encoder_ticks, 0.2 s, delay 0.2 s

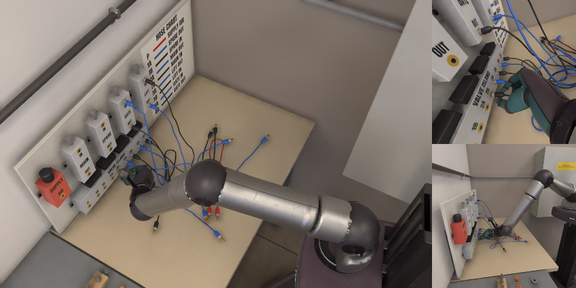R joints -5 74 -10 71 94 -41 28, 735 -160 62, 78 -21 -58, -32 -94 -9, 6, tips 16 32 124, 16 61 126, 6 45 63, -10 43 56, -22 42 51. Torso joints 790. Base. Camera 245 507 1280, 16 -57 -80, -96 -27 0
1988,2884,1936,2859,3113,1580,2370,6,16,32,124,16,61,126,6,45,63,-10,43,56,-22,42,51,790,0,0,2048

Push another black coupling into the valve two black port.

1938,2917,1878,2900,3000,1577,2688,7,15,31,124,15,63,126,6,44,69,-10,42,61,-21,39,57,790,0,0,2048
